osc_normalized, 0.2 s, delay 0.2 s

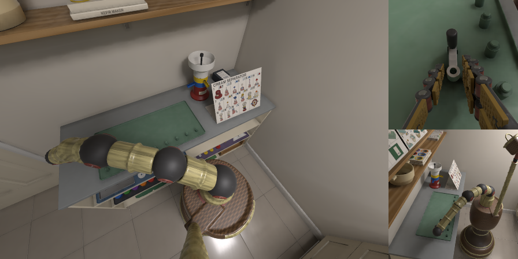R 581 295 34, -18 -75 -64, -97 23 0, 29. Base. Camera 31 153 816, 40 -35 -85, -66 -75 1

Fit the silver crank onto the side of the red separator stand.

[0.000, 0.000, 0.000, 0.000, 0.000, 0.000, 1.00, 0.000, 0.000, 0.000]
